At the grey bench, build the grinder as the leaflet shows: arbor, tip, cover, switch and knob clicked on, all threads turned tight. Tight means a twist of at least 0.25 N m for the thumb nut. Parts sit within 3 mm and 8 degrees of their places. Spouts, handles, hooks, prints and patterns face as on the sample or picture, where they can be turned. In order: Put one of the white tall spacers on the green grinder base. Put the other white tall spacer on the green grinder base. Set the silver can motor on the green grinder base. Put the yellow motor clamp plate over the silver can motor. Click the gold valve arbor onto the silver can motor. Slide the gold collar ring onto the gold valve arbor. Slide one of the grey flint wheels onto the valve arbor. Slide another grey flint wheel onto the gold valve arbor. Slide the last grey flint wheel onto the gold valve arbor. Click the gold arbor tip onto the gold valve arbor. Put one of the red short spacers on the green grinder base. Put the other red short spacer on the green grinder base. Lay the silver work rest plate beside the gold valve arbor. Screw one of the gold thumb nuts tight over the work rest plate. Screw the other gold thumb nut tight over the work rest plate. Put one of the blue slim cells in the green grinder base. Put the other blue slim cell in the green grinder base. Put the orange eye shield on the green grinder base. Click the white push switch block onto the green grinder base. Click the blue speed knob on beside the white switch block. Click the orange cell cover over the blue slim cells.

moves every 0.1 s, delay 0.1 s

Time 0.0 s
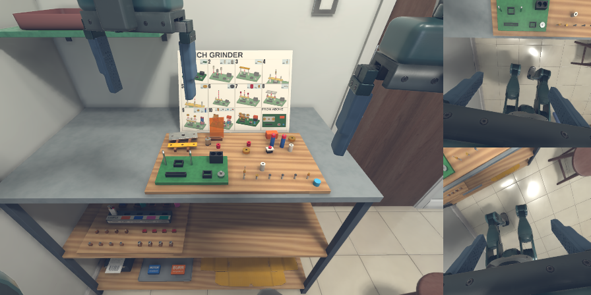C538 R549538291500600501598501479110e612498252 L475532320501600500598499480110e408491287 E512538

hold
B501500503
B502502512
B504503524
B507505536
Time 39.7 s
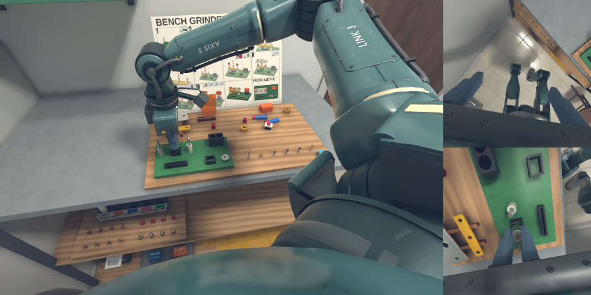C546 R468596343500600501517501401015e540518343 L410529264501600501576499565110e395488191 E460546

R500504500
R500503500
hold
hold
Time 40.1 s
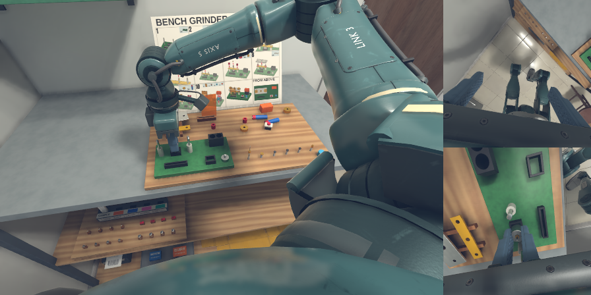C546 R468598343500600501517501402015e540519343 L410529264501600501576499565110e395488191 E460546

hold
R499503500
R499506500
R500505500
R500503500500500500510
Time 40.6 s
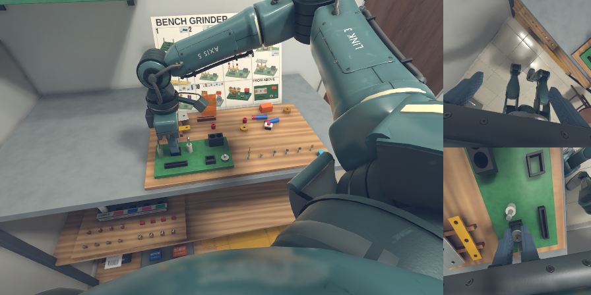C546 R468599343500600501517501402015e539520343 L410529264501600501576499565110e395488191 E460546

hold
hold
hold
hold
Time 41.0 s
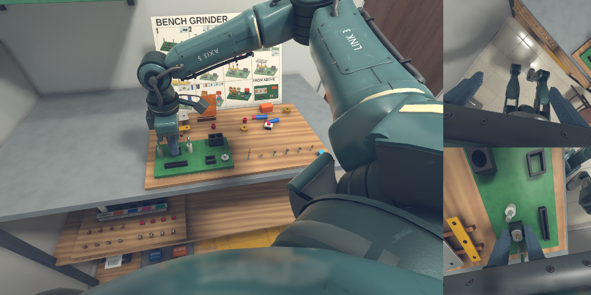C546 R468600343500600501517501402025e539520343 L410529264501600501576499565110e395488191 E460546

hold
R500495500
R500490500
R500484500e502489497
R500481502e503489497
R498485509500499500500
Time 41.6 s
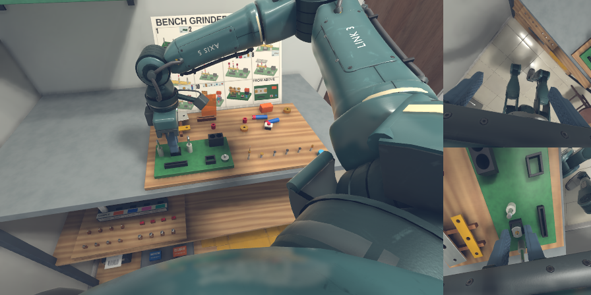C546 R468596343500600501517501401025e540518342 L410529264501600500576499565110e395488191 E460546

R496492518500499500508
R493500530500498500500
R492506539500498500500
R492511541500498500500
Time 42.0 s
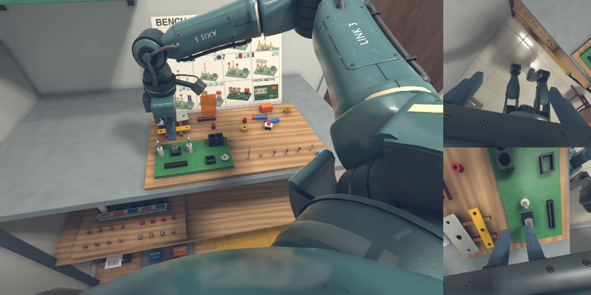C546 R466592351500600501519501402025e539518342 L410529264501600501576499565110e395488191 E460546

R492515538501498500500
R494517526
R496516514501499501500
R499511506
